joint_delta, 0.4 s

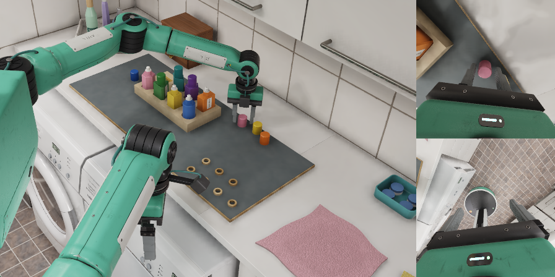R joints 112 45 -88 117 -68 98 -106, 471 -172 305, 0 0 -100, 0 -100 0, 110. L joints 88 55 -103 61 -84 77 -90, 681 556 38, 0 0 -100, 100 -9 0, 45. Torso joints 686. Base. Camera 572 -866 1101, 0 78 -63, 100 3 3

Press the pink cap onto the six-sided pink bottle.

L498498501497501499499460 B500500500
